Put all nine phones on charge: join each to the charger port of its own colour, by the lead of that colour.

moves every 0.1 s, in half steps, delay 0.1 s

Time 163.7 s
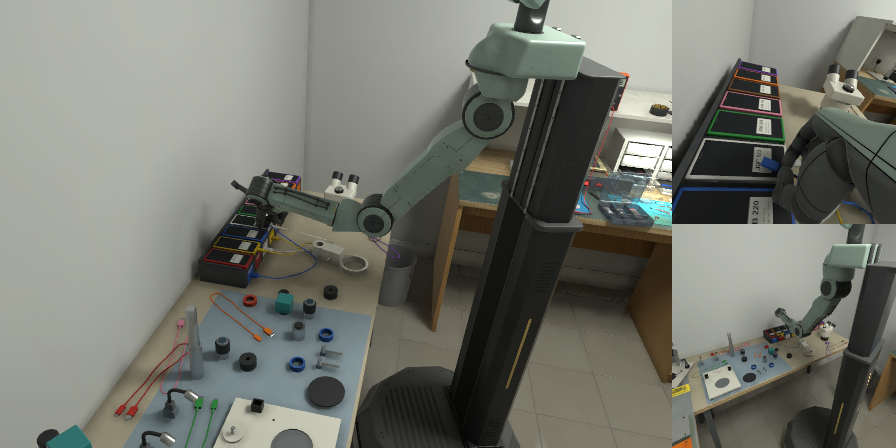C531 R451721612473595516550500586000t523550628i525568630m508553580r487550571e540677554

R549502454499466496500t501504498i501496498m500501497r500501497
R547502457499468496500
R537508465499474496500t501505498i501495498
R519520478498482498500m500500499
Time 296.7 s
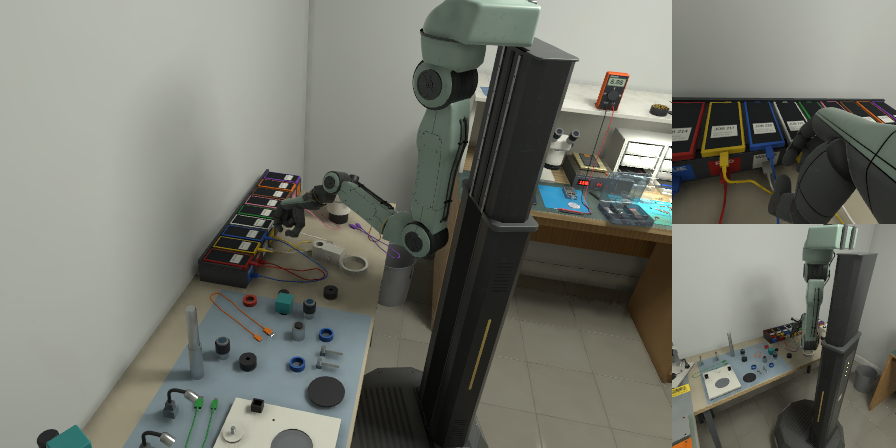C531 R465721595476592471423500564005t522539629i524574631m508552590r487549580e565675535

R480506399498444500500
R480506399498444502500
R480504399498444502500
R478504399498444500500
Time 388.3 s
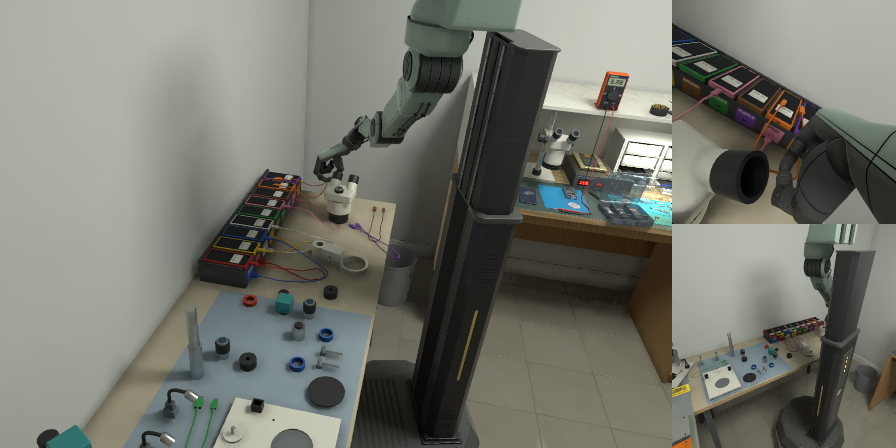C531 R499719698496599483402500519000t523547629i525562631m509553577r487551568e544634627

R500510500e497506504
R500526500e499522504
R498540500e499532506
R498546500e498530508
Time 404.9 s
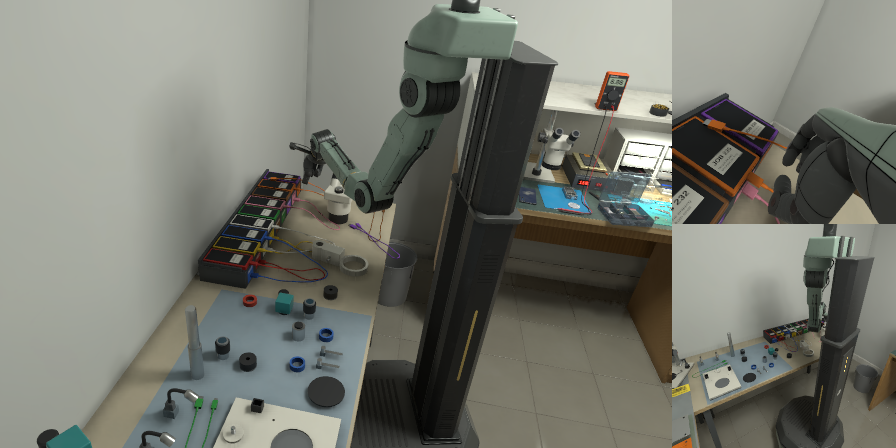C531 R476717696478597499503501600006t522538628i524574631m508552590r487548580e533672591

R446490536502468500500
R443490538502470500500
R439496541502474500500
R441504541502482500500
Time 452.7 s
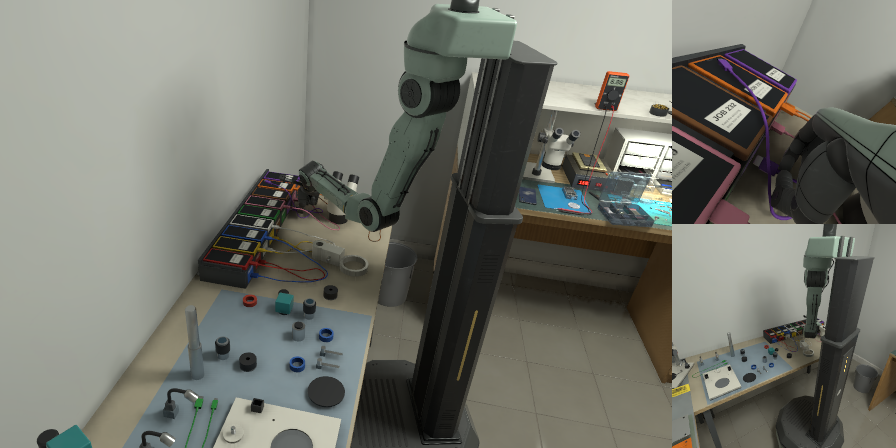C531 R476739674483598503519500598000t522545629i525562631m508553580r487550571e537679573

R490498500
R492498500
R493498503m500500501
Rt501505498i501495497m500501500
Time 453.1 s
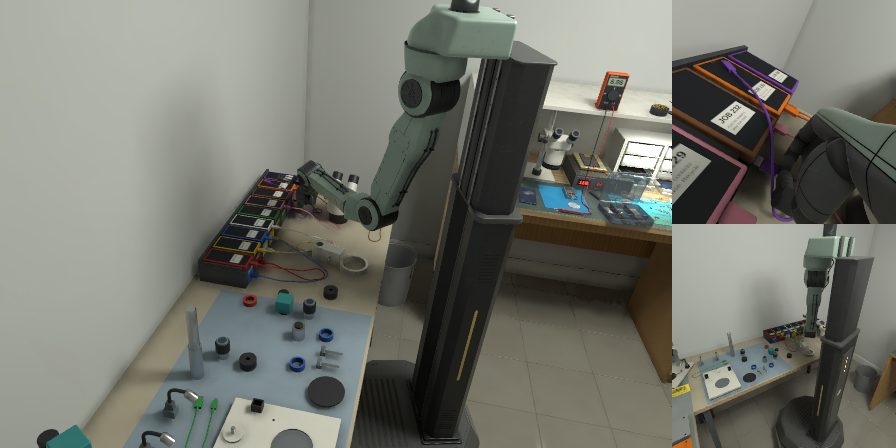C531 R475739674483599503519500598000t522545629i525563631m508553580r487550571e536679573

Rm500501499r500500499
Rt501506498i501494497m500501497r500501498
Rt501506497r500501497
Rt501507497i501493496m500500497
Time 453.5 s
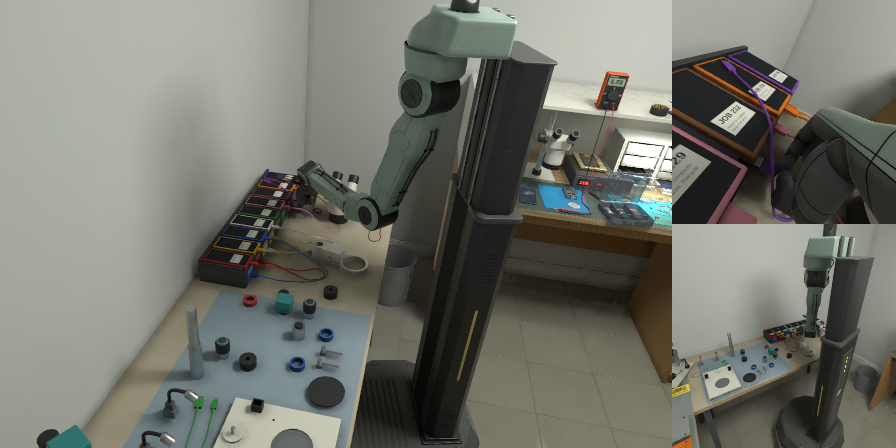C531 R475739674483598503519500598000t522545629i525563631m508554578r487551569e536679573

hold
hold
hold
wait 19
R502498498
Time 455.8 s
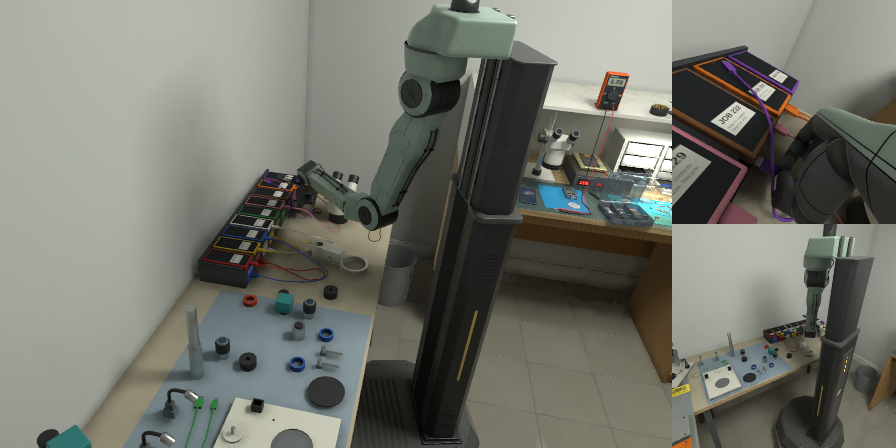C531 R475739674483598503519500598000t522545629i525563631m508554576r487551568e536679573

R509498498502498502500
R511502498501498506500t501506497i501494496r500501499
R511502498500498508500t501504498i501496497
R506500499501498506500t501503498m500500502r500499501
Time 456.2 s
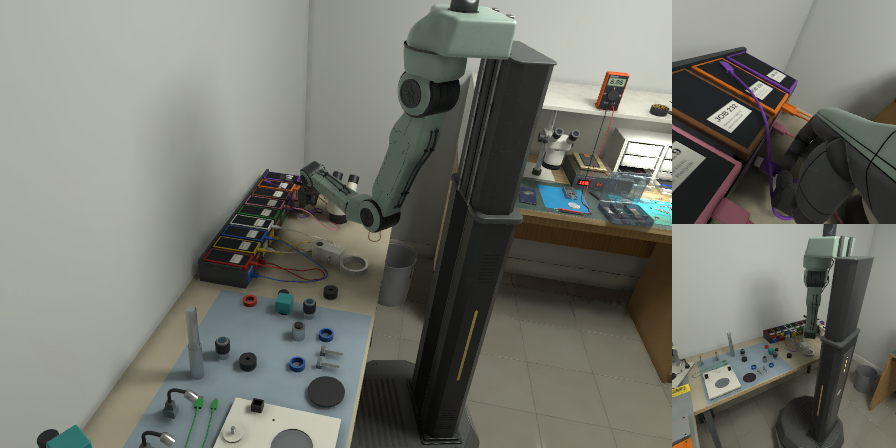C531 R477739673479598504517500599000t522545629i525563631m508554576r487552567e539680571

R502500500i501496498m500500503r500499503
Rm500500503r500499503
Rm500500503r500499502
hold
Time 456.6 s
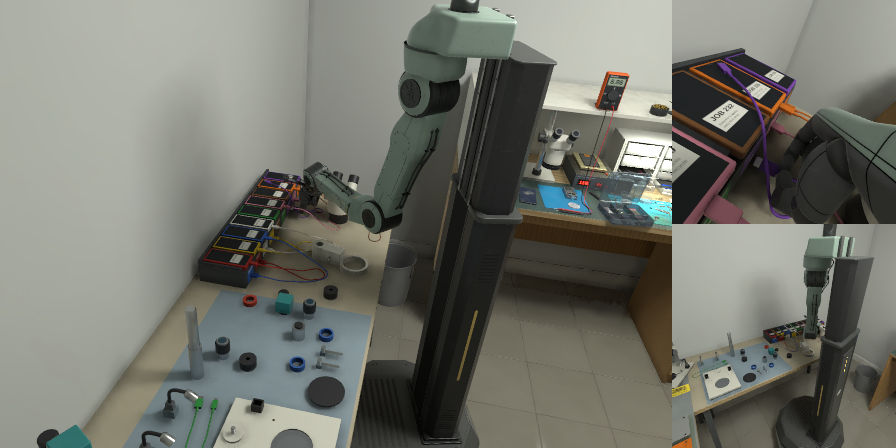C531 R477739673478597504517500599000t522545629i525562631m508553579r487550570e539680571

R496502501
R493504505
R491502504
R491500502
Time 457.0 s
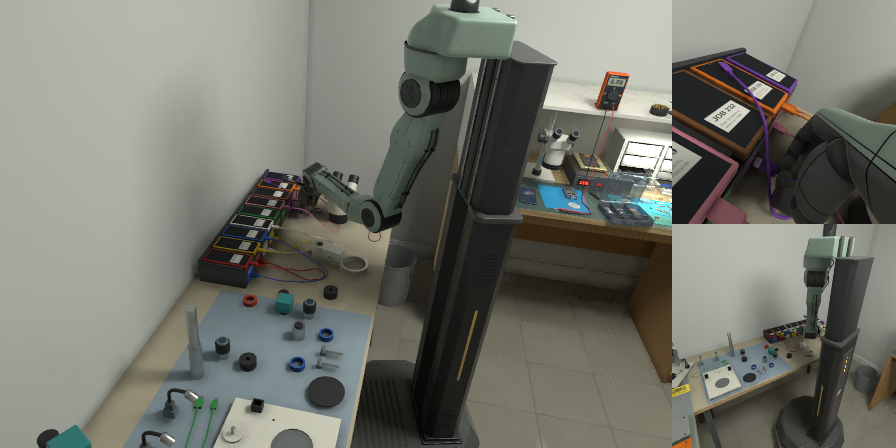C531 R476740674478597504517500599000t522545629i525562631m508553580r487550571e538680572

R493500503
R494498501
R494498501t501504498i501496497r500500501
Rt501505498i501495497m500500499r500501500
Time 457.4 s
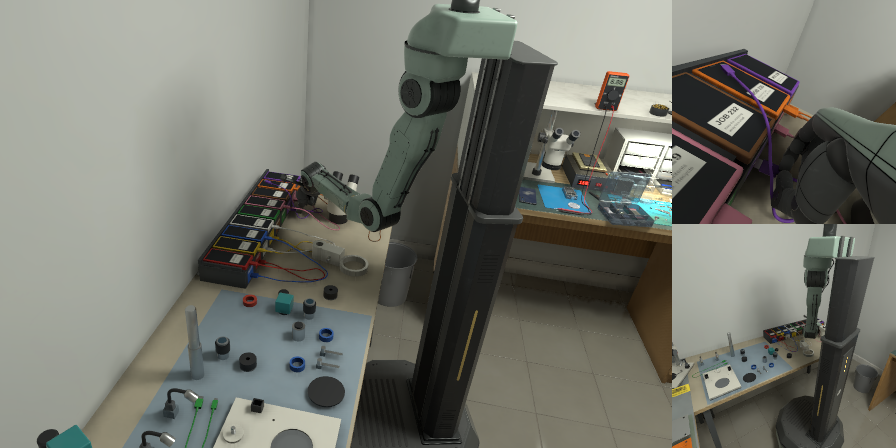C531 R475740674478597504517500599000t522545629i525563631m508553580r487550571e538679573

Rt501506498m500500498r500501498
Ri501494496m500500497
Rt501507497i501493496m500500497r500501498
R500502498r500501498
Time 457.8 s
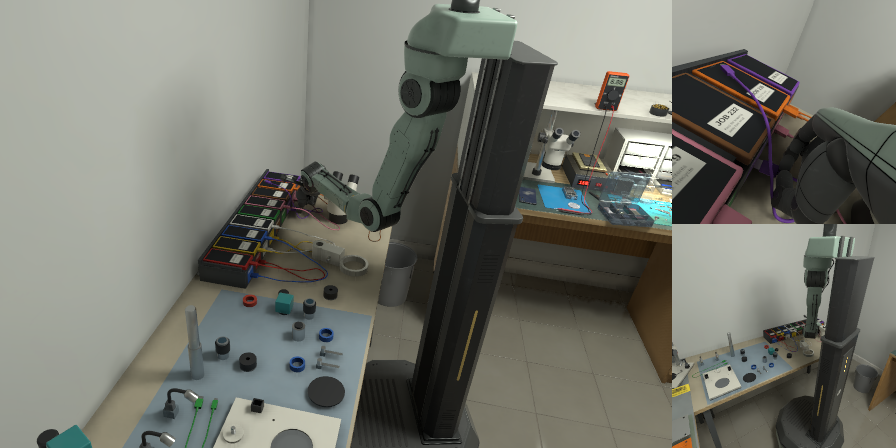C531 R475740674478597504517500599000t522545629i525563631m508553578r487551569e538679573

R504500499
R506498499m500501499
R507496497t501505498i501495497
R504496499t501504498i501496497m500500501r500499501
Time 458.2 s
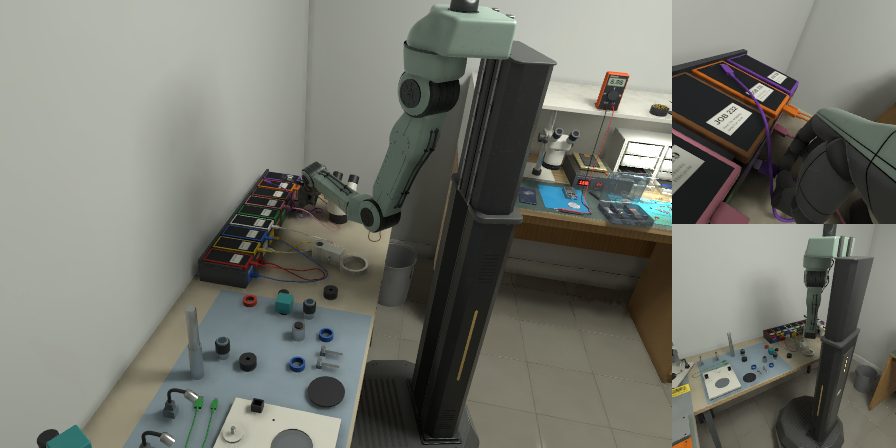C531 R476739674478597504517500599000t522545629i525563631m508554576r487552568e538680572

Rm500499503r500499502
Ri500496498r500499503
Rm500499503
Rm500500501
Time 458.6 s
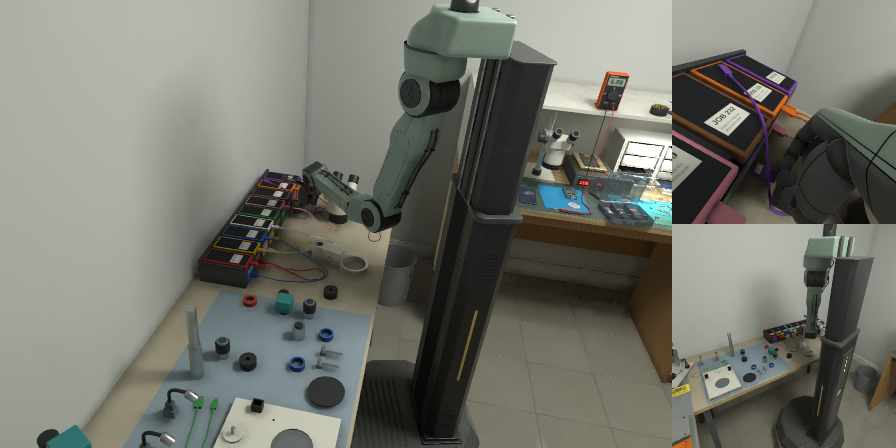C531 R476739674478597504517500599000t522546629i525561630m508553579r487551570e538680572

Rt501504498i501496498
Rm500500499r500500499
Rt500501499i500500499m500500501r500499501
Rt500496500i499508500m500499506r500498506
Rt500493500i498512500m499500507r500497508
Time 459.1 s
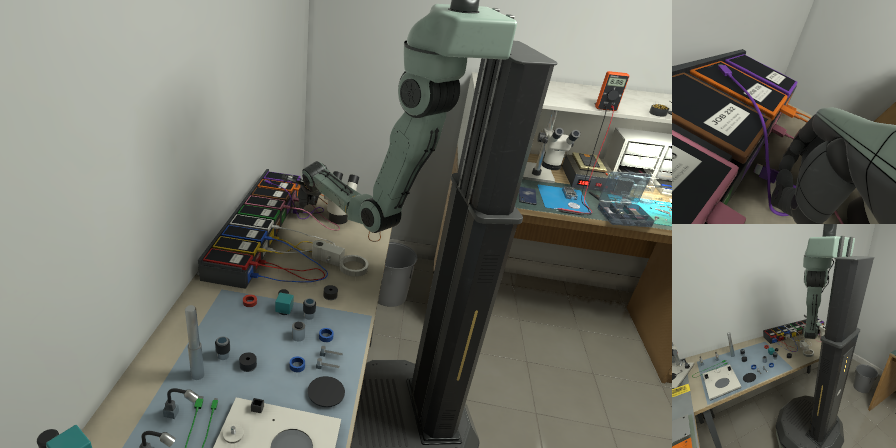C531 R476739674478597504517500599000t522546628i525563630m508553581r487549572e538680572

Ri499511500r500499507
Rt500496500m500500503r500500504
Rm500500503
hold
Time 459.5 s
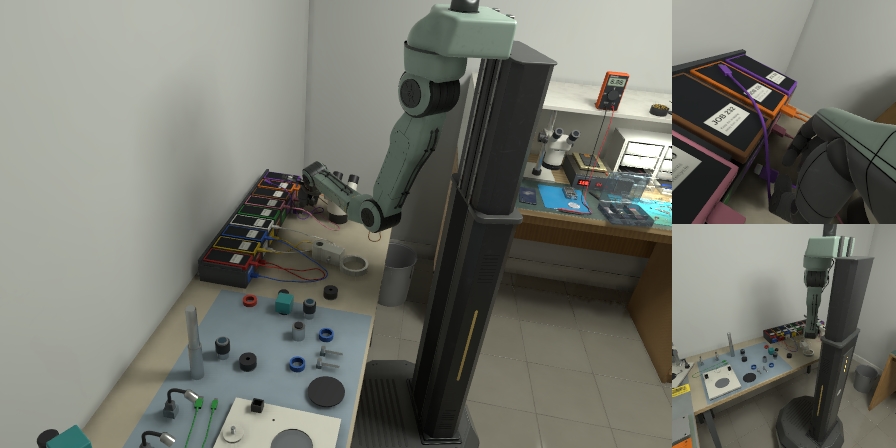C531 R476739674478597504517500599005t522539628i524574630m508553588r487548580e538680572

R502502500m500500502
R504512501500498498500
R506522501501498496500
R506524501
R502524498
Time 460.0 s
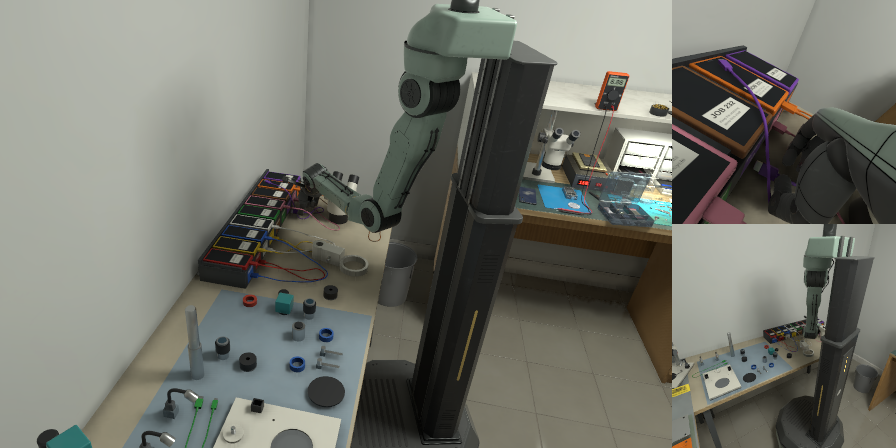C531 R477742674480598504516500599005t522539628i524574630m508552589r487548580e538680572

R500514498
hold
hold
Rt500499501
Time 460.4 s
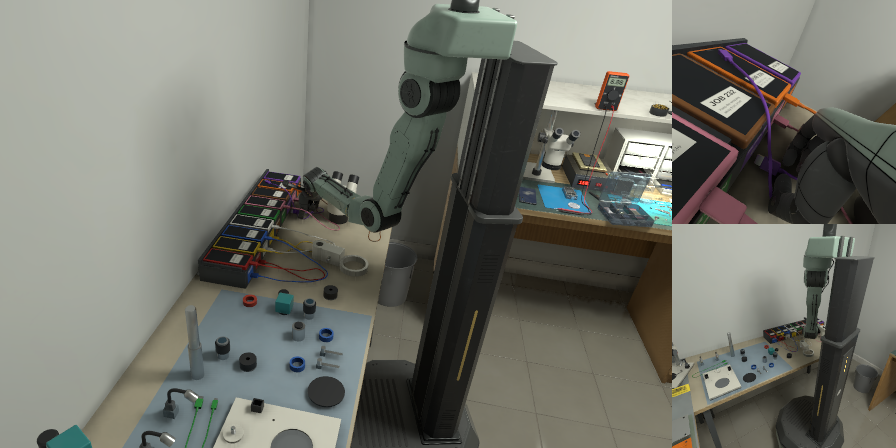C531 R477745674479598504516499599005t522539628i524574630m508552589r487548580e538680572

Rt500500501i500499500
Rt500504501i500496501
R500502500
Ri500495500
Rt500503500i501495500
Ri501495500
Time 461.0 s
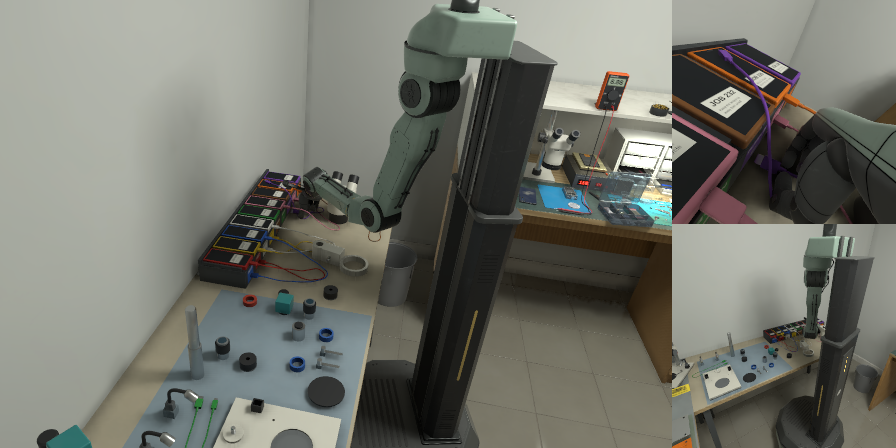C531 R477744674479598504516499599000t523543629i524569631m508552589r487548580e538680572

Rt500503500i501495500
Rt499503500i500495499
Rt500500499i500498499
Rt500503499i500496498m500500498r500500498
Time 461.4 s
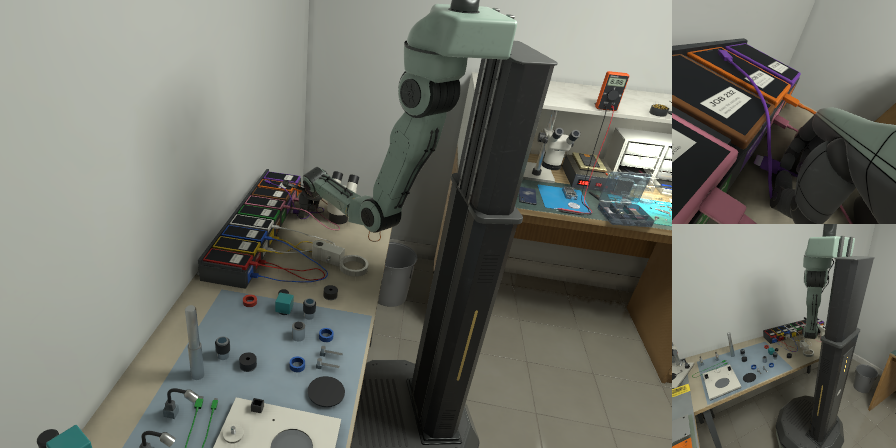C531 R477744674479598504516499599000t522544629i525565631m508552589r487548580e538680572

Rt500505498i501494497m500500496r500500496
Rt500506498i501494497
Rm500500496r500500496
Rm500500496r500500497
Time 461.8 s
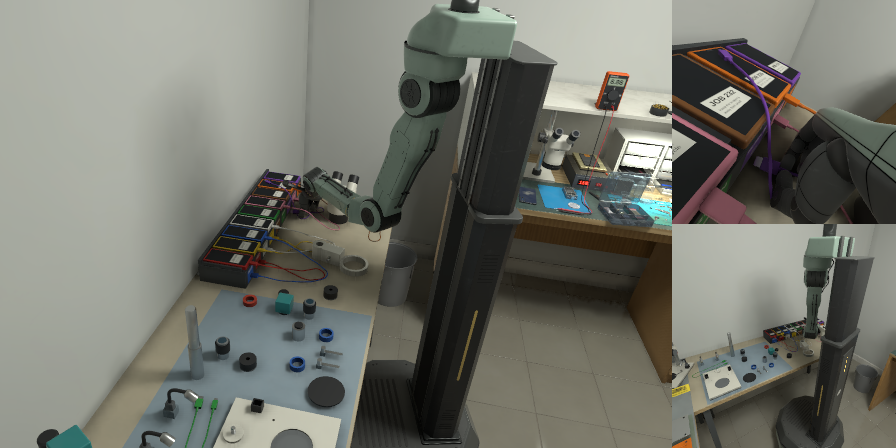C531 R477745674479598504516499599000t522545628i525564631m508553586r487548576e538680572

Rm500500496r500500497
Rm500500496r500501497
hold
Rm500500496r500501497
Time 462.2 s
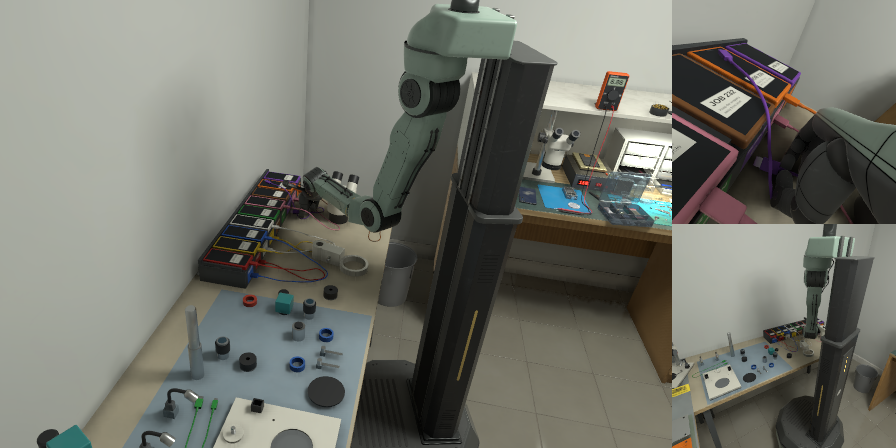C531 R477745674479598504516499599000t522545628i525564631m508553580r487549572e538680572

R500498500498504498500
R500492498498510498500m500501497r500501497
R500486498501516496500
R500482498501518496500t500503499i500497498r500502499
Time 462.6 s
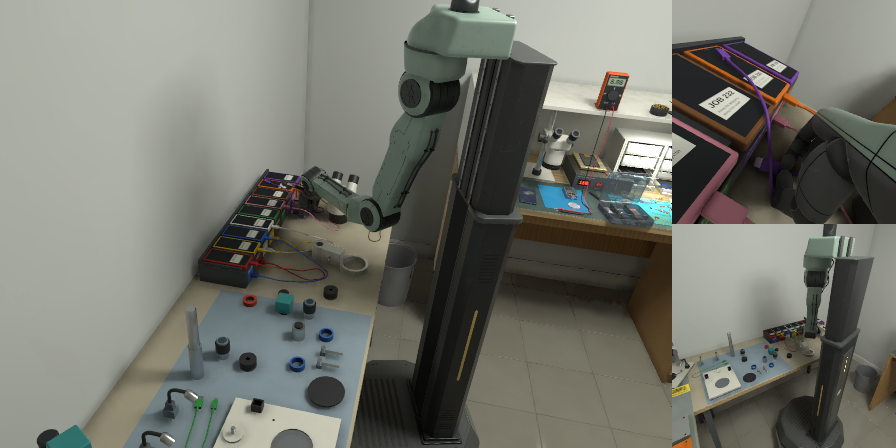C531 R477744674481598504521500598000t522545628i525564631m508553577r487550569e537679573

R501482496499514496500t500502500i500497499m500500502r500501501
R501484494498508498500m500500503r500500502
R503490496t500502499r500499503
Rt501503499m500500502
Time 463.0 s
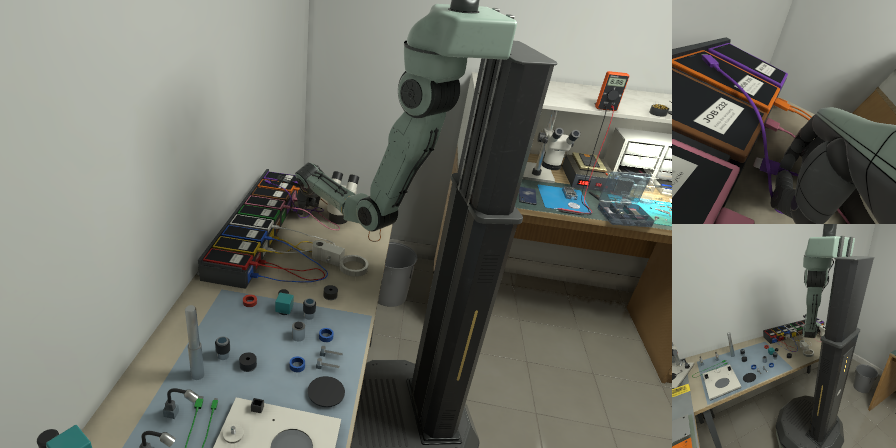C531 R478740673483598506530499595000t522545629i525565631m508553578r487551569e536679573

hold
hold
R496500501
R491500502
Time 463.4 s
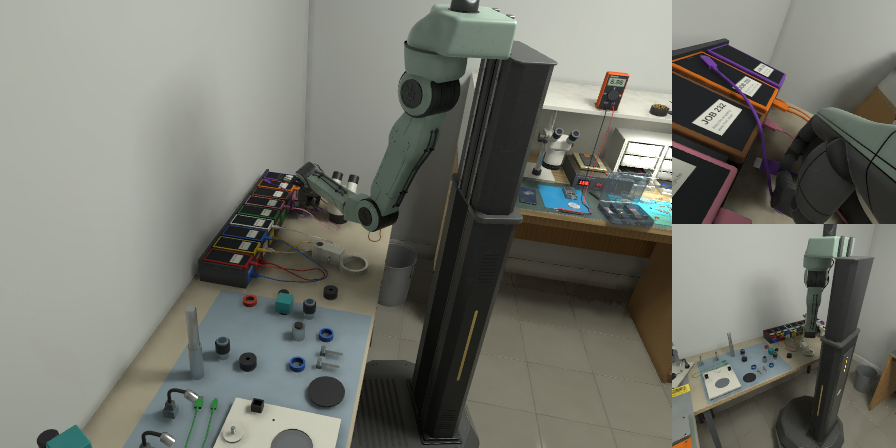C531 R478740673484598506530499595000t522545629i525565631m508553580r487550571e536679573

R491500502
R491500502
hold
hold
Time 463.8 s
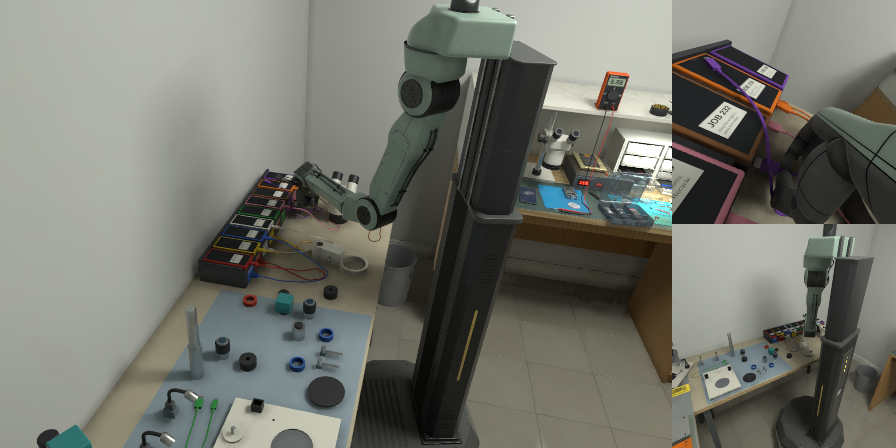C531 R476740674484598506530499595000t522545629i525565631m508553580r487550571e535679574

hold
R496500499
R492500500
R491500502
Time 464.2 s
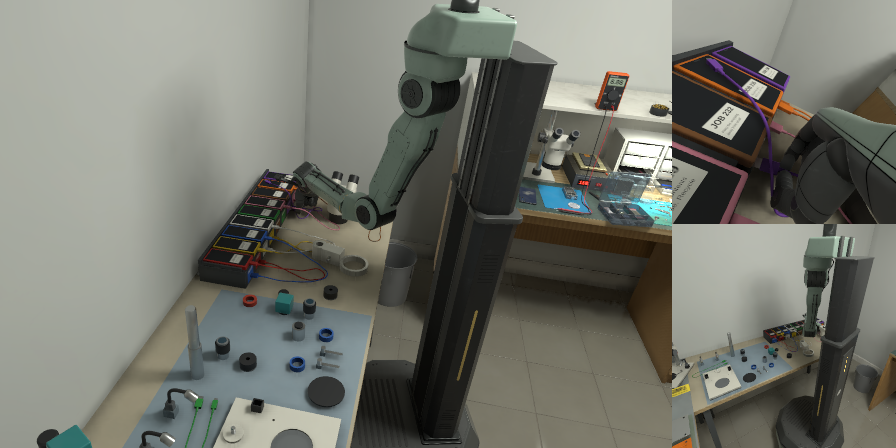C531 R475740674484599506530499595000t522545629i525565631m508553580r487550571e534679574

R491500502i501496498m500500501
R491498502t501504498
Ri501495497m500500499r500500499
Rt502505498m500500497r500501498
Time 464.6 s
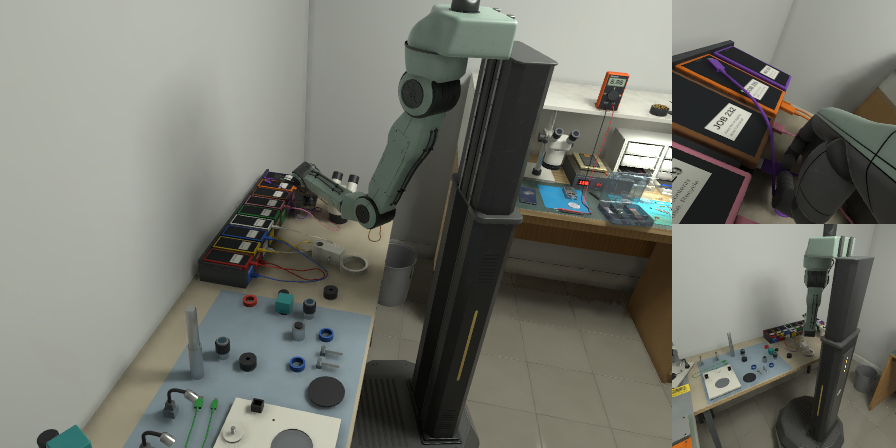C531 R475740674484599506530500595000t521545628i525565631m508553580r487550571e534678574

Rt502506498i501494497r500501497
R494498501i501493496m500500497
R500500500
R506502499498500500500t502506497m500501499
